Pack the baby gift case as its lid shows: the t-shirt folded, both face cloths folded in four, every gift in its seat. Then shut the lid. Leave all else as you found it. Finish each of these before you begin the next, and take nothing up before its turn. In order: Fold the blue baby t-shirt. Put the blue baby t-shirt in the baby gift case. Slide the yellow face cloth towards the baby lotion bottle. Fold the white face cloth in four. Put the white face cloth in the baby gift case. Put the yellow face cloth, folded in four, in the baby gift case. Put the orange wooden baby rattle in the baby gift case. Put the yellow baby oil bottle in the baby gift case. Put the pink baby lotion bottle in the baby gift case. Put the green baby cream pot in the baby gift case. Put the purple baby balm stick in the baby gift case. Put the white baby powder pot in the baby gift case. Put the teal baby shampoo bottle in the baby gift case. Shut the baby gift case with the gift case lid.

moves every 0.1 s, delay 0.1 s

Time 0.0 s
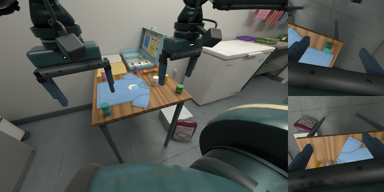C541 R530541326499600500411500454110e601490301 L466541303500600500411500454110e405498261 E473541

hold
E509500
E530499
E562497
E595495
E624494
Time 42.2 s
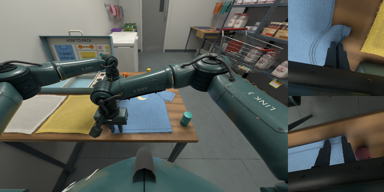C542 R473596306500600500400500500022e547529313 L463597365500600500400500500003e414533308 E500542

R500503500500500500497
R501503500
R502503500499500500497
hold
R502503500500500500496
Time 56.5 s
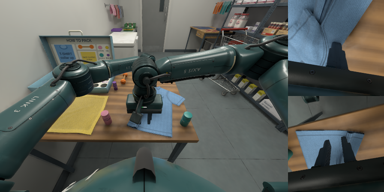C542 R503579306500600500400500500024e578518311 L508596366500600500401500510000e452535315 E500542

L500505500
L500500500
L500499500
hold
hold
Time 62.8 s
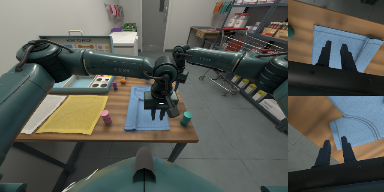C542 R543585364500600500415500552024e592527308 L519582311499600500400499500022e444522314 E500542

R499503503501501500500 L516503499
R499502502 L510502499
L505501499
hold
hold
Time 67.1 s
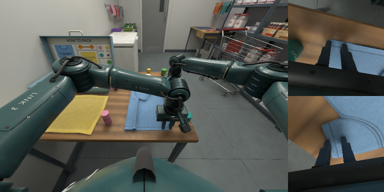C542 R542595367500600501413500550023e590533309 L529597311500600501400500500022e455530314 E500542

R500504500499500500497 L499504500500500500497
R499504500
R498504501499500500493 L498503500500500500495
R498503501 L497503500
R498504501500500500496 L497503501499500500496
R497504502 L497503501
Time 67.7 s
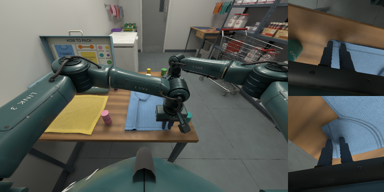C542 R541595367500600500413500550016e589533310 L529597310500600501400500501016e454530314 E500542

R498503502500499500497 L497503501500500500497
R498504501
R498504501500500500497 L497504500500500500497
R497504501 L497504500
R497504502 L497503500
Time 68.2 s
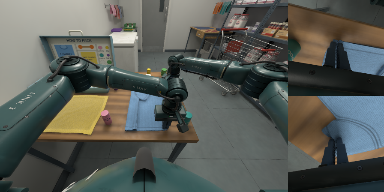C542 R540595368500600500413500550004e588533310 L528597311500600501400500501002e453530315 E500542

L497503500
R498504501 L497504501
hold
hold
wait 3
R498501500499499499500 L498502501500500500500
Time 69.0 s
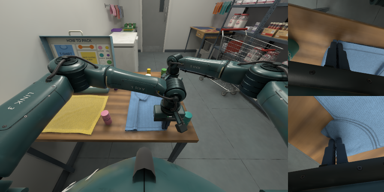C542 R539595368500600500413500550004e587533310 L527597311500600500400500501002e452530315 E500542

R498499500499497499500 L498501501500500499500
R497495501500495498500 L498500501500499498500
R497489501500494497500 L498498500500499497500
R494485500500493496500 L498495500500500496500
R492484500500491496500 L498493500500500495500
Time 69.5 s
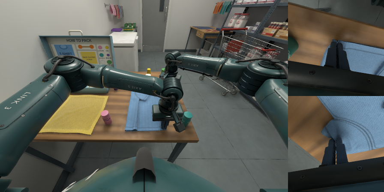C542 R538592368504600500410504543004e585532311 L526596310504600500400504500002e450530315 E500542

R491483500500490495500 L497493500500500494500
R489482501500490494500 L496494500500500494500
R486484500500490494500 L495494500500500494500
R485485500500490495500 L495494500500500494500
R484487500500490495500 L494495499500500494500
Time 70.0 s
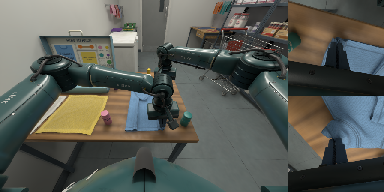C542 R532583368514599502404513526004e577527312 L524593310515599500401515500002e442530315 E500542

R483489501500490495500 L493496499500500494500
R482491501500491495500 L493497500500500494500
R481492500500491495500 L493497500499500494500
R480493500500490495500 L493497500499500495500
R479495500500490495500 L493497500500500495500
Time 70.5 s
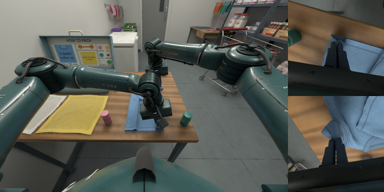C542 R523578368523597505403522509004e566523314 L520591310526597500403526500002e432532314 E500542

R479497500500491495500 L493498500500500494500
R479499500500491495500 L492499500500500494500
R479501501500490495500 L492500500500500495500
R480503500500490495500 L492501500500500495500
R480505500500490495500 L493502500500500494500
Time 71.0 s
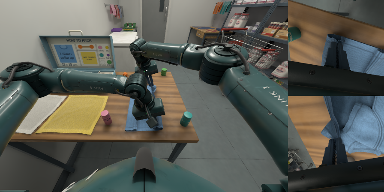C542 R511577368531595510405531492004e553523313 L516590310535594500406535500002e422534311 E500542

R481506500500490495500 L493502500500500494500
R481509500500490495500 L493502500500500494500
R483511500500489494500 L494503500500500493500
R485513500500489494500 L495504500500500493500
R487514500500489495500 L495505500500500494500
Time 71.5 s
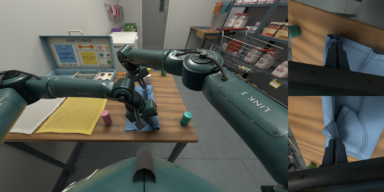C542 R502582368538591516413541474004e540526312 L513591310546589500411546500002e413538308 E500542

R490515500500490495500 L496505500500500494500
R491515500500490495500 L497506499500500494500
R494513501501492495500 L498505500500500495500
R496511500500493496500 L498504500500500496500
R498508500500495498500 L499502500500500497500
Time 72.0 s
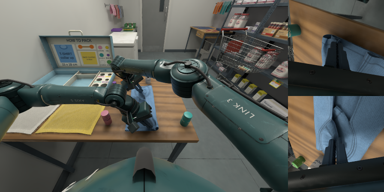C542 R497589368543587523422549460004e533531310 L511594310555583500417555500002e406543304 E500542

R498505500500497499500 L499502500
hold
hold
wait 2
R499500500500500501504 L500499500500500501505
R498500499499500502511 L498498500500500503511
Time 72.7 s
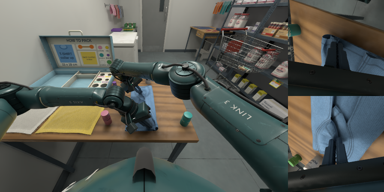C542 R496591368543587525425550457004e532532309 L511594310557582500418557500002e404545302 E500542

R497500498497500504500 L496497500500500506500
R496500497496500507506 L494498500500500508507
R495500497496501509500 L493499500500500510500
R494500497495502510505 L492499500500500512503
R493501497495501510500 L491500500500500513500
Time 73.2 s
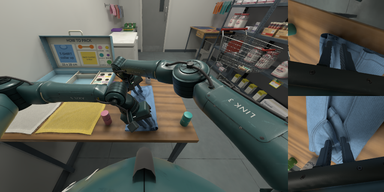C542 R494591367535592520420540455021e535532310 L508593310547588500412547500019e407541305 E500542

R494501496495502510500 L490501499500500513500
R493500496495503511500 L490501500500500513500
R494499496495503511500 L490499500500500513500e514483506
R496496497496504510500 L490495500499500513500
R499491498498506509503 L489490500499500512503
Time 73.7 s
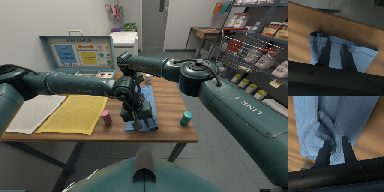C542 R491590365517598510413519455026e540532312 L503593310524597500403524500022e415533308 E500542

R505484500500508508500 L489482500500500510500
R511479501503508507500 L488476500500500509500
R514477502504508506500 L488472500500500508500
R515478502504508505500e528483501 L489472500500500507500
R512482502503506504500 L492478500500500505500
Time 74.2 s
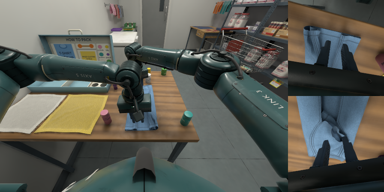C542 R494581365504599510406507467029e553527314 L497582310506600500400506500025e418522309 E500542

R508488502503504503500 L495486500500500503500
hold
R501499501500501500500 L499498500500500501500
hold
L500500500
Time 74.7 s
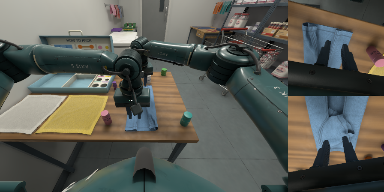C542 R498577365500599514403504474029e559524314 L494577310500600500400500500025e419519308 E500542

hold
R502499499 L500501500500499500500
R505498498499501500503 L501501500500497500500
R509497496 L501501500500494500500
R513496494499502500505 L502501501500491500500
R517494493498503500500 L502502501500488500500
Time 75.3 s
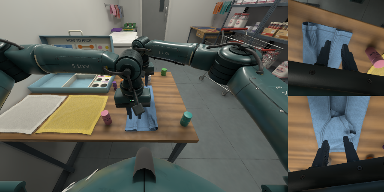C542 R500576364501599513403504475032e561523314 L494577310500600500400500495025e419519308 E500542

R520493492497503501505 L502502500500486500500
R523492491497503501500 L502503500500485500500
R524492490497504500505 L503503500500485500500
R524492490497504500500 L503503500500484500500
R524492490497503500505 L502502500500484500500
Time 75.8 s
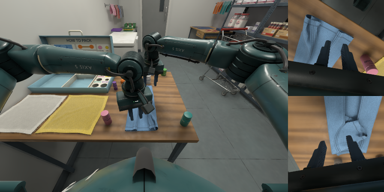C542 R511572360500600509402502481046e573521312 L496578310500600500405500470025e420518309 E500542

R524492490497503500500 L503502501500484500500
R524492490497504500505 L503503501500484500500
R524492489496504501500 L503503500500484500500
R524492488497504501504 L502503500500484500500
R526492486498503500500 L502504500501484500500
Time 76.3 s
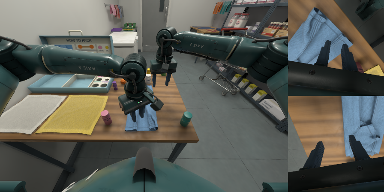C542 R524568354500600503401500487056e585520309 L497580311500600500418500443025e422518309 E500542

R526493484498503500504 L503505500501484500500
R527494481498503500500 L503507500500485500500
R528494478 L503508500500485499500e504500501
R529494476499501500500 L502509500500485499500e502498500
R529494474499502500505 L502509500500485500500e503500501
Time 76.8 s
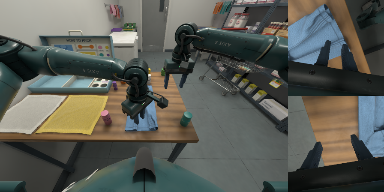C542 R539564345500600501400500492064e600519302 L499583311500600500438500421025e424518310 E500542

R530495473499502500500 L502509500500485500500
R529495473500502500503 L502509500500485500500
R530495473 L502510500500485500500
R530494474499501500503 L503510500500485500500
R530494473499502500500e524501470 L502510500500485500500
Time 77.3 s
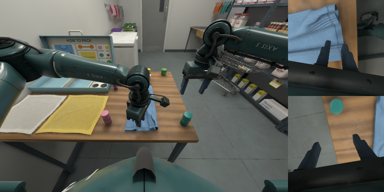C542 R555562331500600501400500496072e616520289 L500588311500600500463500407025e425519310 E500542

R529495473499502499503 L502509500500485500500
R528495474 L502509500500486500500
R527495476500501500500 L502509500500487500500
R523496480500502500500 L502508500500489500500
R518497484 L502506500500491500500
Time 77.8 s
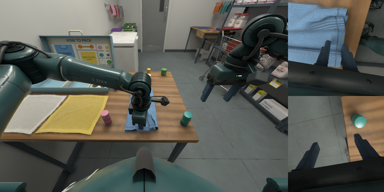C542 R570559317500600501400500498078e628522272 L501593311500600500489500401025e427522311 E500542

R512498489 L501504500500493500500
R508498492499500500503 L500502500500496500500
R504499496 L500501500500498500500
hold
hold
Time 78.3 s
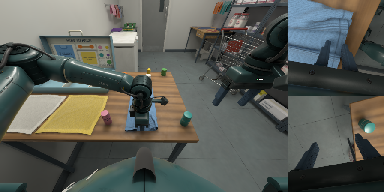C542 R577558311500600500400500499081e632524265 L501595311500600500500500400025e428522312 E500542

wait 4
L500501500
L500502500
L500504500
L500504500
L500504500
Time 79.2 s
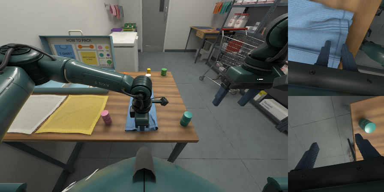C542 R577558312500600500400500499081e632524265 L501596311500600500500500400025e428523312 E500542

L500504500
L500505500
L500505500500500500497
L500500500500500500509
hold
